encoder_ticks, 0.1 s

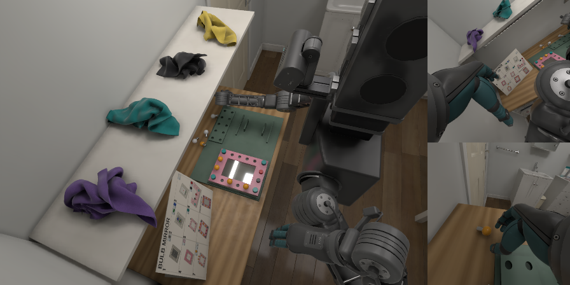R joints 29 22 -21 65 -15 -88 123, 617 -453 55, 36 -13 -93, -28 -96 3, 42, tips 15 18 124, 24 75 125, 6 75 126, -10 40 66. L joints 112 134 -24 138 142 -114 23, 72 374 574, 0 0 -100, -100 0 0, 96, tips 15 12 123, 21 -106 124, 4 -106 125, -13 -107 122. Torso joints 661. Base. Camera 159 537 1250, 28 -47 -84, -93 -36 -11
2382,2298,1810,2792,1876,1044,3452,42,15,18,124,24,75,125,6,75,126,-10,40,66,3319,3570,1776,3619,3663,754,2304,96,15,12,123,21,-106,124,4,-106,125,-13,-107,122,661,0,0,2048

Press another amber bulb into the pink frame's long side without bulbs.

2411,2290,1827,2714,1870,1084,3488,42,15,19,124,24,76,125,6,75,126,-10,40,66,3320,3570,1776,3619,3663,754,2304,96,15,12,123,21,-106,124,4,-106,125,-13,-107,122,661,0,0,2048
